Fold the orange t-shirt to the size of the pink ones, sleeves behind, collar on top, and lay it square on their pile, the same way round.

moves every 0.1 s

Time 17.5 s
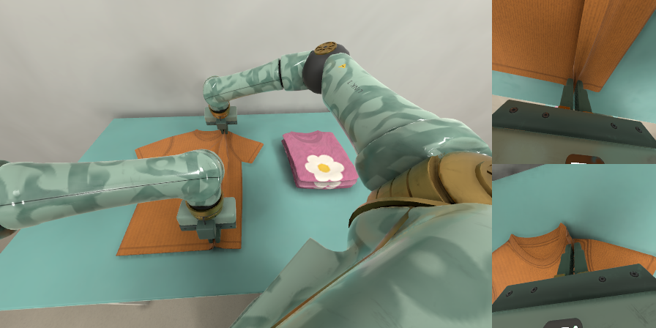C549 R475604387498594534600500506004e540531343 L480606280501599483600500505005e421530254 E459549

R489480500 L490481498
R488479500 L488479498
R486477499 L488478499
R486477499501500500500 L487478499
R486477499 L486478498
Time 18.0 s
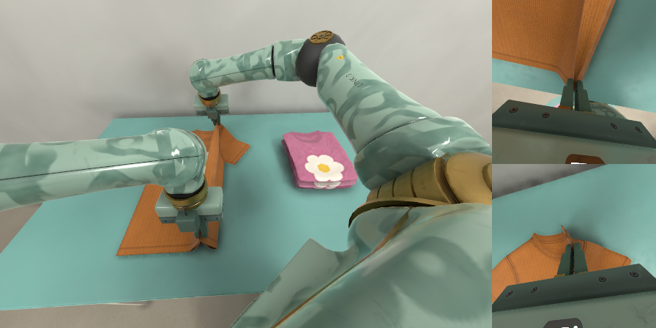C549 R468593386498594535600500506004e535527341 L474595280501599483600500505005e416522249 E459549

R484476499501500500500 L484477498
R483477499501500500500 L483477498
R483477500502500500500e483488494 L483477498
R483477500 L483477498
R482478499502500500500 L483478498
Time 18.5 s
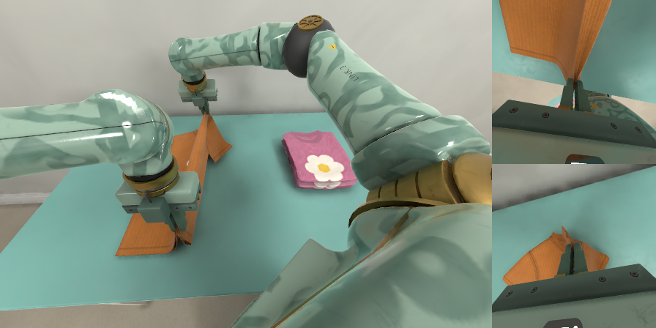C549 R459581386498593537600500506004e527521339 L465583279501599483600500505005e410514243 E459549

R482479499502500500500 L482479498
R482480499502500500500 L482480499e490494488
R483481500502500500500 L483481499e491493488
R484483500502500500500 L483483498
R485485499502500501500 L484485498499500500500
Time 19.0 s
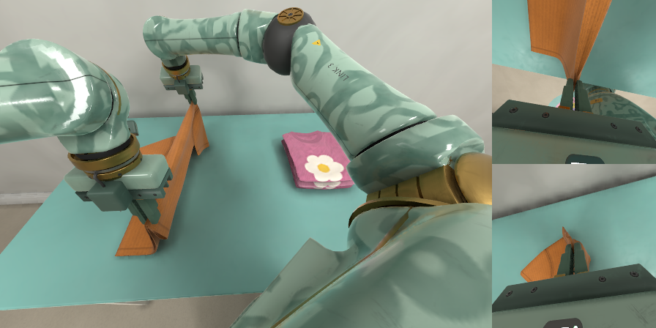C549 R450572386498592539600500506004e517519334 L456573279501599483600500505005e405509236 E459549

R485486499502500501500 L485486498
R486487500502500500500 L486487498
R488489500502500500500 L488488498
R490491500502500500500 L490491499
R495494500 L494494499
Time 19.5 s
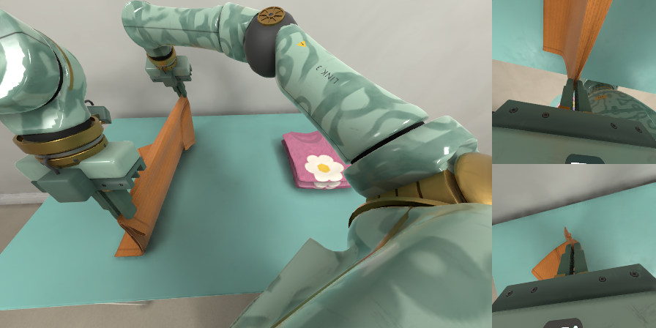C549 R443565386498591542600500506004e509519330 L448566278501599483600500505005e403506231 E459549

hold
R500499500
hold
hold
hold
